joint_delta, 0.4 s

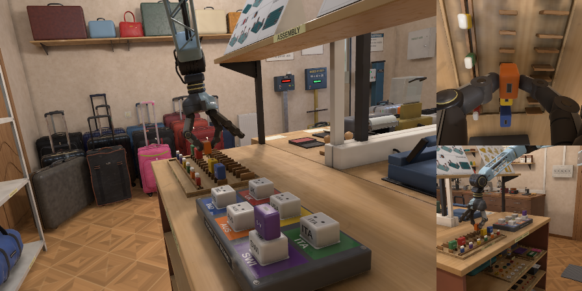R joints 38 90 57 91 85 -56 -105, 761 -7 112, 7 -3 -100, 94 -34 7, 19, tips 0 -23 175, 30 120 161, 0 19 177, -30 121 160. Torso joints 879. Camera 247 -771 304, 58 78 -21, 79 -61 -9

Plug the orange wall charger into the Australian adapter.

R593460503577503499470484t500538479i500487509m500448464r500487509 T502
